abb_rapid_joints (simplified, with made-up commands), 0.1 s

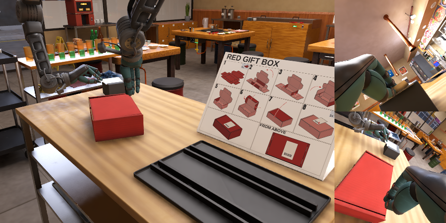R joints -30 91 -63 131 109 24 -83, 74 -278 981, 0 -1 -100, 56 83 0, 0, tips 14 39 124, 21 48 125, 4 49 125, -12 51 121. L joints -4 37 -91 74 -109 -92 143, 202 162 910, 85 -22 -48, -47 13 -87, 0, tips 15 -40 124, 23 -50 126, 7 -51 125, -10 -40 62. Torso joints 615. Base. Camera -430 -1031 1262, 62 69 -37, 74 -67 -1
T_ROB_R: MoveAbsJ [-30.2,91.3,-62.5,131.2,108.7,23.9,-82.8], v10, fine, tool0;
T_ROB_R: g_MoveTo 0.0;
T_ROB_R: Set_thumb [13.6,38.7,123.7];
T_ROB_R: Set_index [21.4,47.7,124.7];
T_ROB_R: Set_middle [4.0,49.2,124.6];
T_ROB_R: Set_ring [-12.5,51.1,121.2];
T_ROB_L: MoveAbsJ [-4.2,37.1,-90.9,74.0,-108.9,-91.7,142.6], v10, fine, tool0;
T_ROB_L: g_MoveTo 0.0;
T_ROB_L: Set_thumb [14.8,-39.8,123.8];
T_ROB_L: Set_index [23.2,-50.0,125.5];
T_ROB_L: Set_middle [6.9,-51.1,124.7];
T_ROB_L: Set_ring [-10.1,-40.4,62.2];
Set_torso [615.4];
Set_base [0.0,0.0,0.0];

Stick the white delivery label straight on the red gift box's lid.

T_ROB_R: MoveAbsJ [-30.2,91.3,-62.5,131.2,108.7,23.8,-82.8], v20, fine, tool0;
T_ROB_R: Set_thumb [14.6,41.9,122.7];
T_ROB_R: Set_index [21.8,48.8,124.7];
T_ROB_R: Set_middle [4.0,49.4,125.2];
T_ROB_R: Set_ring [-12.5,51.0,121.1];
T_ROB_L: MoveAbsJ [-5.5,41.7,-91.4,82.1,-109.8,-91.8,138.7], v400, fine, tool0;
T_ROB_L: Set_thumb [16.1,-53.5,118.7];
T_ROB_L: Set_index [22.4,-46.9,123.3];
T_ROB_L: Set_middle [6.0,-45.8,122.1];
T_ROB_L: Set_ring [-10.1,-40.4,59.5];
